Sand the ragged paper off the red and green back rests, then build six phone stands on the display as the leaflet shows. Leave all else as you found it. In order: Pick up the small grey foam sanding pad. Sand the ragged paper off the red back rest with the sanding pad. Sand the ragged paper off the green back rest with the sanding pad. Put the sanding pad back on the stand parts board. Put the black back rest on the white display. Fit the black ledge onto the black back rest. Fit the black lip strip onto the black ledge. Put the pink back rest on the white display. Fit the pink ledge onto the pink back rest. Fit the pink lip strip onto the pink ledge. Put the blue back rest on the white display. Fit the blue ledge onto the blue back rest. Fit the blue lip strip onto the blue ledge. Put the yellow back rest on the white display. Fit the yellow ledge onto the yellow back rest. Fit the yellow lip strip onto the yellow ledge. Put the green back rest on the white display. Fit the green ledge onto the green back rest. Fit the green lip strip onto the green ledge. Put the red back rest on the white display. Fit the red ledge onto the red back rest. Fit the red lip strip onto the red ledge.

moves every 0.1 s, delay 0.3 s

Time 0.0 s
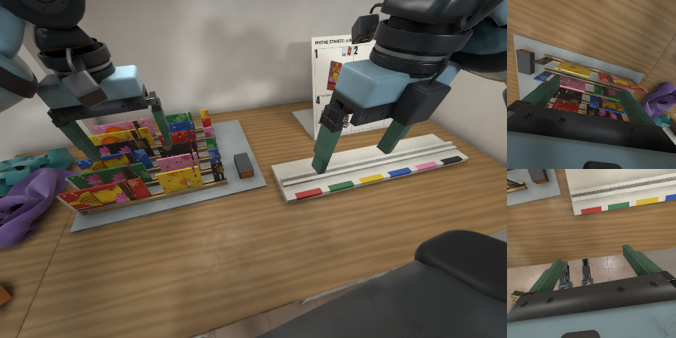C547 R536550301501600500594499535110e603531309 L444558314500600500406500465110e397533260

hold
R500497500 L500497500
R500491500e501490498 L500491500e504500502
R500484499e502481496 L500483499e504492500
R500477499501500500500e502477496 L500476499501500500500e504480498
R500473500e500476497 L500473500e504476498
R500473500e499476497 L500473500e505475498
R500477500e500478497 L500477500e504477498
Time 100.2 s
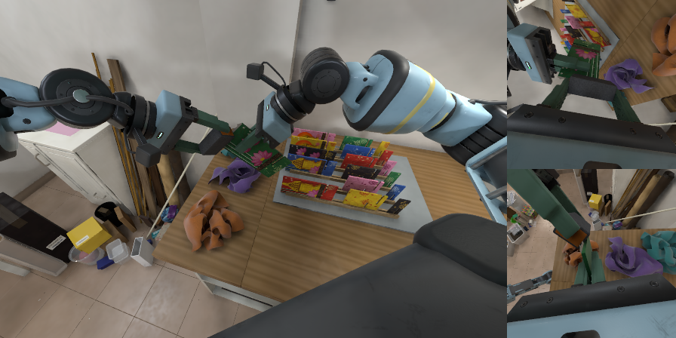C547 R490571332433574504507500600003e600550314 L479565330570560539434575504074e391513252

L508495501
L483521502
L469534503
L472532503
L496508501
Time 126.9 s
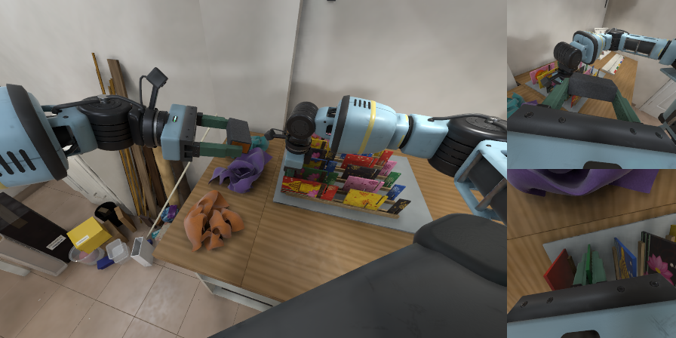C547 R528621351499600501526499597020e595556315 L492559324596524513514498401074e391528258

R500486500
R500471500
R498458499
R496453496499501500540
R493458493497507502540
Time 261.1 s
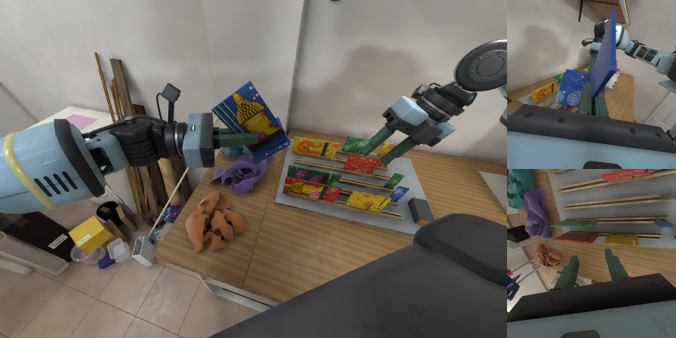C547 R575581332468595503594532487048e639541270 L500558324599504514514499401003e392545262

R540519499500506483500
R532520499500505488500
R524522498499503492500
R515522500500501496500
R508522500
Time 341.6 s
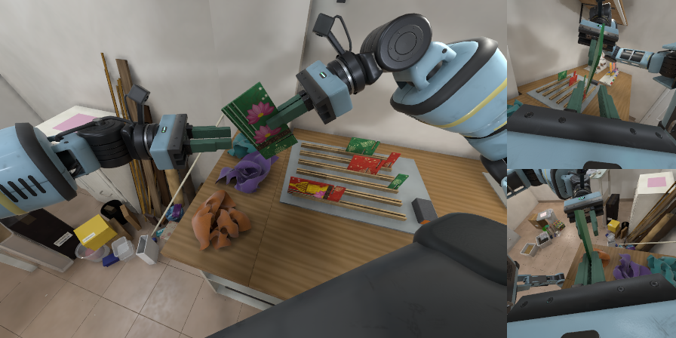C547 R505552327417555490488500599003e614555304 L488558323599504513513499401026e386545257

L520502503e512502510
Re501497500 L519500503e512501509
L518502502e511502508
L515500502e509501506
L509501501e506501504
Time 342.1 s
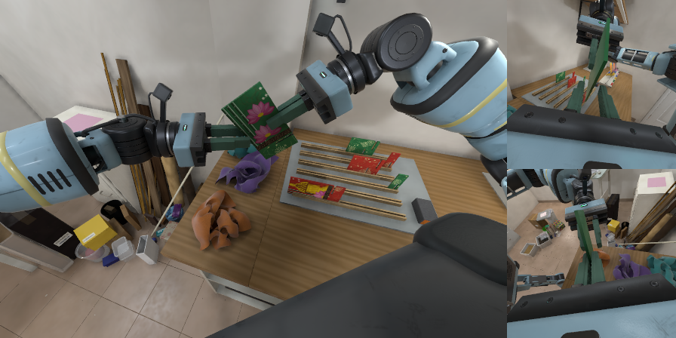C547 R505551326417555490488500599003e614554304 L499558325599505512512499401026e393545262

Le501500501
hold
L499500500500500500474
hold
hold
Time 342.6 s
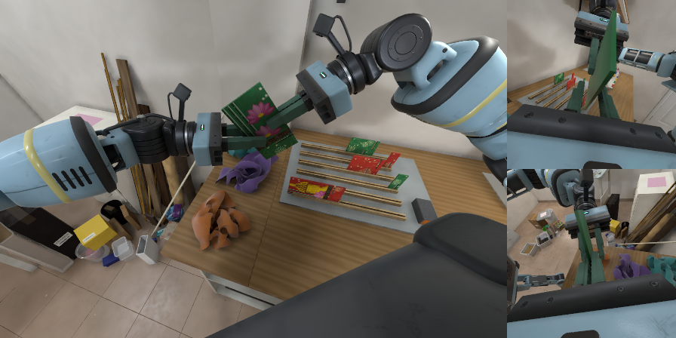C547 R505552327417555490488500599003e614554304 L504559326599505512512499401026e396545264

hold
hold
R500500500
R500500500500499500523
hold
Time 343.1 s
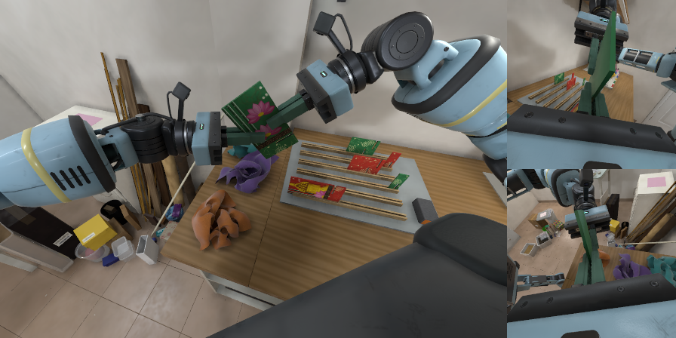C547 R505551327417555490488500599003e614554304 L504559326599505512512499401003e396545264

hold
hold
R502499501
R512492502
R524486504
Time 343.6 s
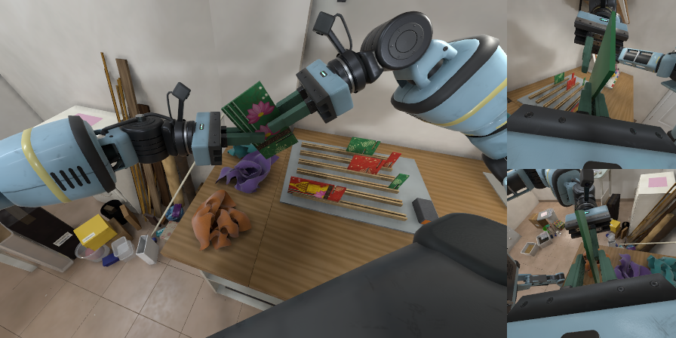C547 R505551327417555489487500599026e614554304 L504559326599505512512499401003e396545264

R534486508500501499500
R540492513499502496500 L501500500
R540506520499503491500
R538520525499504487500e507493493
R538527529499505485500e505494495
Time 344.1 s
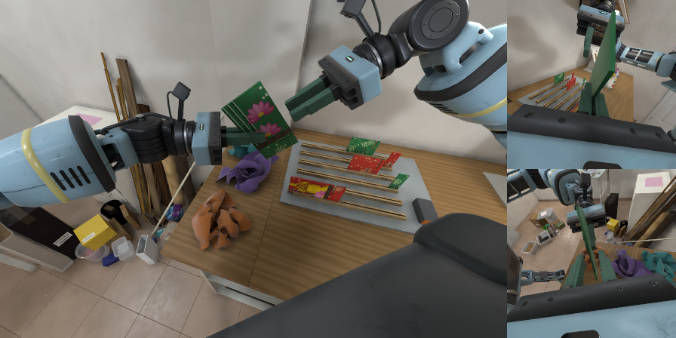C547 R519546330419557491489500599026e620551299 L504559326599505512512499401003e396545264

R539527529499506485500
R541528529499506484500
R541527529499506485500
R540527530499506485500
R540527529499505484500
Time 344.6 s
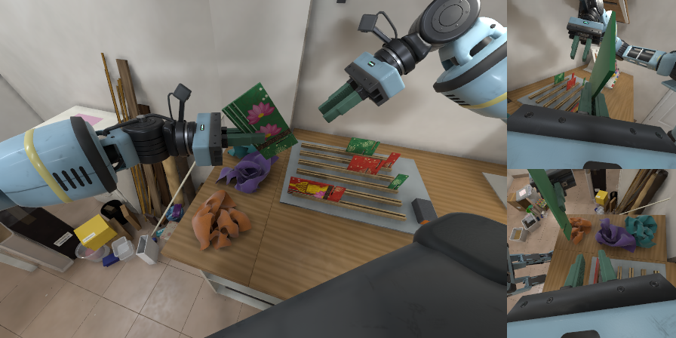C547 R541560346436577496499504600026e623550296 L504559326599505512512499401003e396545264

R540527529499505485500
R540527529499506485500
R540526529499506484500
R541526529499506484500e490498510
R540526529499505485500
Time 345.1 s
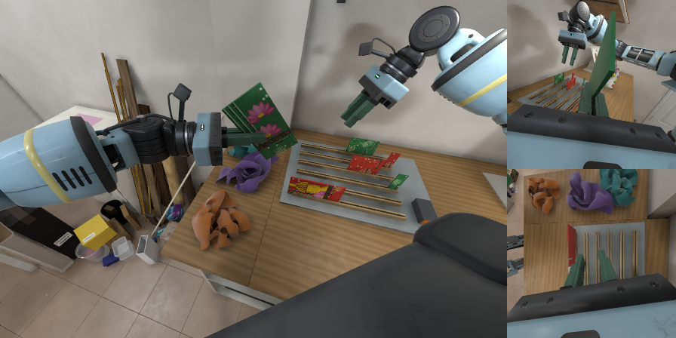C547 R564574362459591499511505599026e620551299 L504559326599505512512499401003e396545264

R540525529500505485500
R538524528500506484500
R536523526500506484500
R529523521500504487500
R521523516500503491500
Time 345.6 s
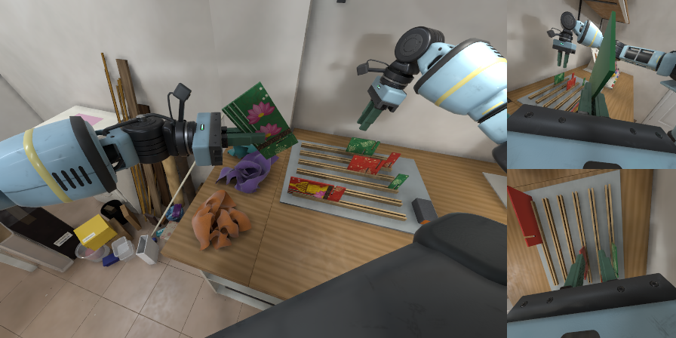C547 R587588377487599500522503597026e613551305 L504559326599505512512499401003e396545264

R513524511
R506523507
R502515503
hold
hold
